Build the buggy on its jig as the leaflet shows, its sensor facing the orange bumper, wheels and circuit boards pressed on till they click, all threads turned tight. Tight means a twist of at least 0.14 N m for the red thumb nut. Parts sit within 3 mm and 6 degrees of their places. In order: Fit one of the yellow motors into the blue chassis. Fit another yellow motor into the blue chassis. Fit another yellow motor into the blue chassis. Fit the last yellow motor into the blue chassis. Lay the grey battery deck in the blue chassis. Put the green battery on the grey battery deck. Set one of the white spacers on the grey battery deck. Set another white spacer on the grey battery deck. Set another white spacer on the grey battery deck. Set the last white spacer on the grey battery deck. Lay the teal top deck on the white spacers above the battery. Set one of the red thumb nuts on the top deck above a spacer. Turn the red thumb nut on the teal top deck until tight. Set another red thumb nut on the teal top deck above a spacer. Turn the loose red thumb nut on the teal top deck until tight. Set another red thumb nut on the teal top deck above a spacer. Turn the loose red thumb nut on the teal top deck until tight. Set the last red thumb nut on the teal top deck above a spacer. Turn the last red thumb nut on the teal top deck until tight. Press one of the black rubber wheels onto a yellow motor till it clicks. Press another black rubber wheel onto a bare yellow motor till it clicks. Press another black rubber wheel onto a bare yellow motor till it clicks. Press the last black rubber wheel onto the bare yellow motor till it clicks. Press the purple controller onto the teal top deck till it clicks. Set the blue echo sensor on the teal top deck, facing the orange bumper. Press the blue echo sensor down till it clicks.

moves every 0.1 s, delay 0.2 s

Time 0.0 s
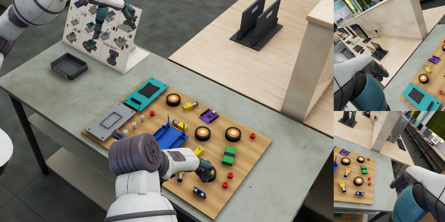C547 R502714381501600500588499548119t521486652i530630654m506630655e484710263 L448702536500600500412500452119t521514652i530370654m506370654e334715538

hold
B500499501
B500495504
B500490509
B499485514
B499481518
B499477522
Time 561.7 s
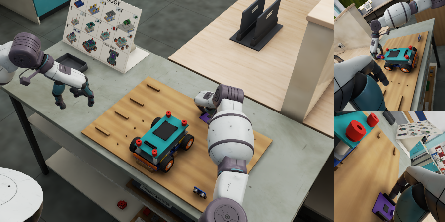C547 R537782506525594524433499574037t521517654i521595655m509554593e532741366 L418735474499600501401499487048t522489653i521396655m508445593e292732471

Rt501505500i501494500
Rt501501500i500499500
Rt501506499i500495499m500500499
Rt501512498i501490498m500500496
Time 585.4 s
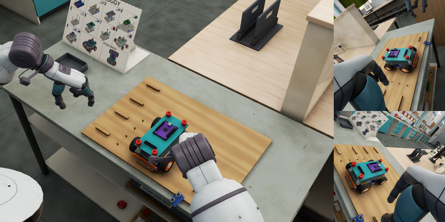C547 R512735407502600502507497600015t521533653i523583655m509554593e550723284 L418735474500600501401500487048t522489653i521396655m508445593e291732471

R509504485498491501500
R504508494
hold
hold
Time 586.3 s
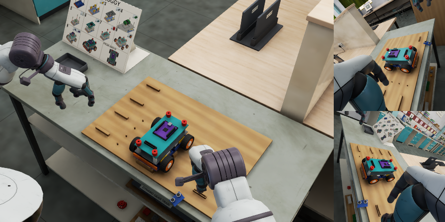C547 R518735397500600500487500599015t521533653i523583655m509554593e547726270 L420735473500600499401500486048t522489653i521396655m508445593e292732471

L540516472493495491500t500495500i500505500
L545518468492494490500t500499500i500501500e520511509
L548519466492494489500t500491499i501509499m500500498
L548519466492493489500t499500500i500501500m500501500
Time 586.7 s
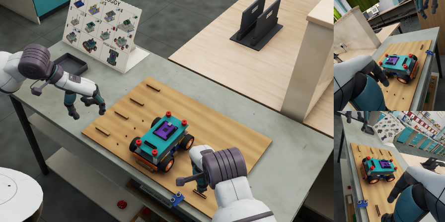C547 R518735397500600500486500599015t521533653i523583655m509554593e547726270 L431740465508599493402507481041t522484653i521400655m508445593e297735474

L547520466492493489500t500495500i500505500m500501500
L547520466492493489500t500503500i500498500m500500501e532520509
L548520466491494488500t500501500i500499500e534523508
L548520465491494488500e539528506
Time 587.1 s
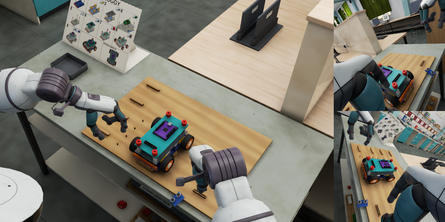C547 R518735397501600500487500599015t521533653i523583655m509554593e547726270 L452748450523596483406517470035t521480653i522404655m508446592e310742478

L548520465492493489500e544533505
R500500500 L548520465492493489500e547537501
L548521465492493489500e550543497
L547520466492493489500e551547492
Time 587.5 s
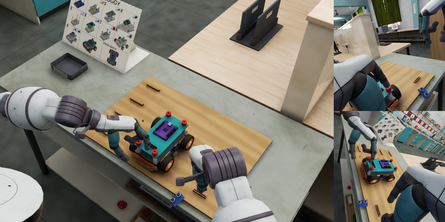C547 R518735397501600500487500599015t521533653i523583655m509554593e547726270 L472756436539588474413526459036t521481653i522403655m508446593e326752481

L544519469492493489500e548548488
L539518473493494490500e541545485
L528523480496496493500
L517528487498497495500
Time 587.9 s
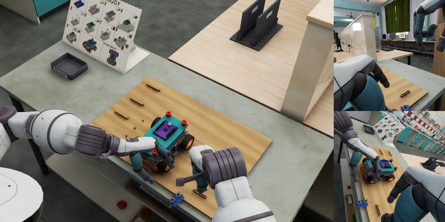C547 R518735397501600500487500599015t521533653i523583655m509554593e547726270 L492763421553578468421532448036t521481653i522403655m508446593e347770479

L508532494
L503532499499499499500e493522490
L500520500
L500507500
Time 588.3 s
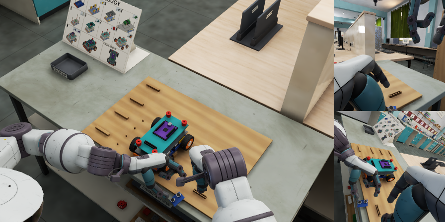C547 R518735397500600500487500599015t521533653i523583655m509554593e547726270 L501776415560573467426535443036t521481653i522403655m508446593e353787472

hold
L500500500
L500501500
L500504500
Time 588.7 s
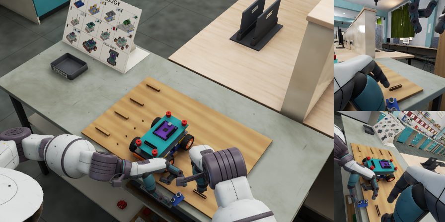C547 R518735397500600500487500599015t521533653i523583655m509554593e547726270 L501779415560573467426535443036t521481653i522403655m508446593e353788471

L500508499
L500509499
L500509500
L500510500
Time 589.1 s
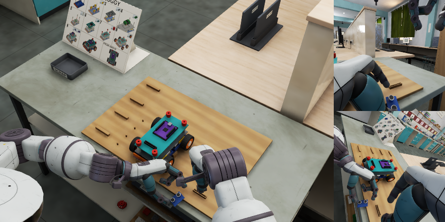C547 R518735397500600500487500599015t521533653i523583655m509554593e547726270 L501782415560573467426535443036t521481653i522403655m508446593e352790470

L500511500
L500509500
L500506501
hold
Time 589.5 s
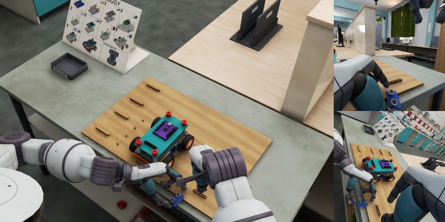C547 R518735397500600500487500599015t521533653i523583655m509554593e547726270 L501786415560573467426535443036t521481653i522403655m508446593e351792469

L500501500
Lt500498500i500502500
Lt500495500i500505500
hold
Li500505500
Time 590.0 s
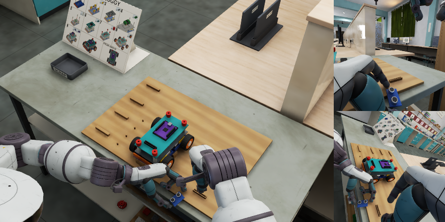C547 R518735397500600500487500599015t521533653i523583655m509554593e547726270 L501787415560573467426535443035t521480653i522404655m508446593e350793469

Lt500497500i500505500
Lt500497500i500505500
Li500506500
Lt501497501i501506500
Lt500497501i501507500
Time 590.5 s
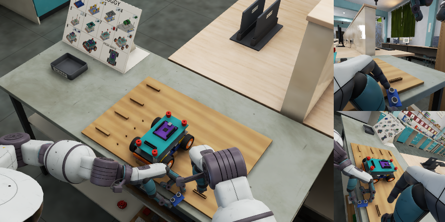C547 R518735397500600500487500599015t521533653i523583655m509554593e547726270 L501786415560572467426535443027t521475653i522408655m508446593e350793469

Lt500496500i501508499
Lt500499499i500505499
Lt501495499i501508499m500500498
Lt501492499i501511498m500501496
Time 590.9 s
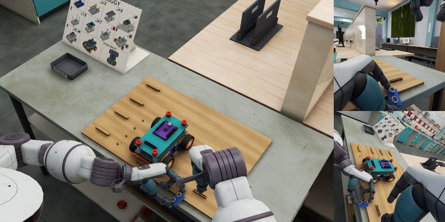C547 R518735397500600500487500599015t521533653i523583655m509554593e547726270 L501786415560572467426535443025t521473654i522410656m508446593e350793469

Lt501491499i502512498
Lt500491498i501513497m500500496
Lm500500496
Lm500500496
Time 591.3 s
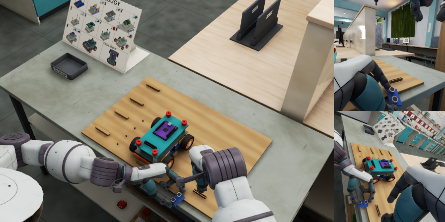C547 R518735397500600500487500599015t521533653i523583655m509554593e547726270 L501786415561572467426536443023t522472653i522411655m509446589e350793469

Lm500500496
hold
Lt501491499m500500496
hold
